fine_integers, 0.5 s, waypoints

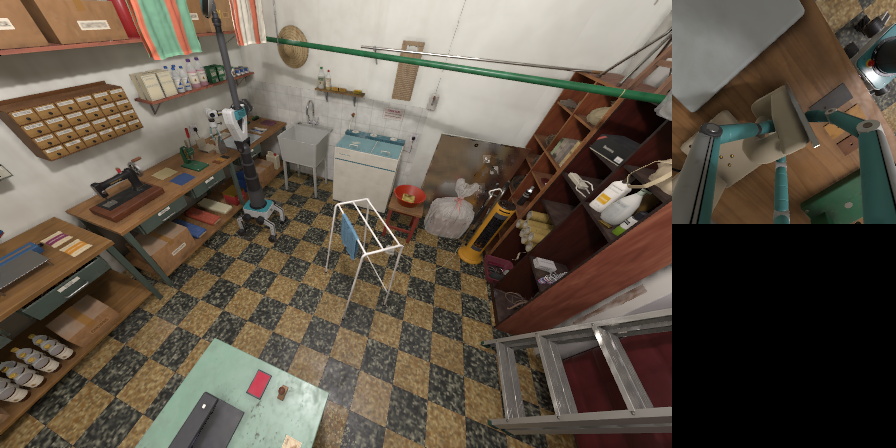R 510 -298 975, 0 0 -100, -23 97 0, 27, tips 0 -14 197, 33 18 200, -8 -1 197. Base. Camera -1255 1813 2116, 12 -71 -70, -97 -22 5
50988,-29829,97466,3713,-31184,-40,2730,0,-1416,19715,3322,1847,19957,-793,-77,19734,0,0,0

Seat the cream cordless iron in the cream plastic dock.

51253,-29845,102006,2464,-31306,-56,1159,0,-273,19347,597,301,19155,1139,-631,18835,65,-64,5
